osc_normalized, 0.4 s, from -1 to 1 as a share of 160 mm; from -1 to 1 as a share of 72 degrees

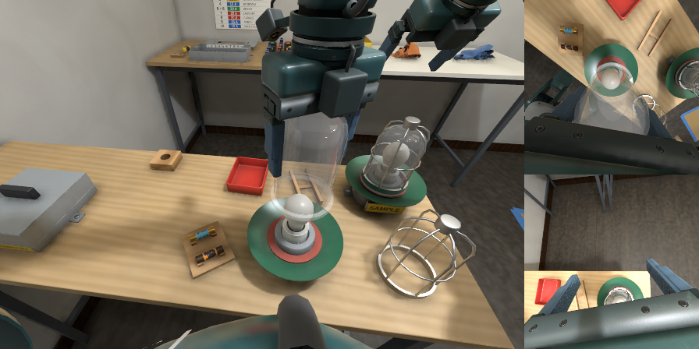R 609 -206 274, 52 10 -85, 21 -98 2, 110. L 347 -18 230, 0 0 -100, 50 -87 0, 83. Base. Head 7 42. Camera 112 11 405, 74 10 -67, 13 -99 0

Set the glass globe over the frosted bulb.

[0.000, 0.000, 0.000, 0.000, 0.000, 0.000, -1.00, -0.003, 0.000, -0.335, 0.003, 0.007, 0.001, -0.41, 0.000, 0.000, 0.000, 0.000, 0.000]
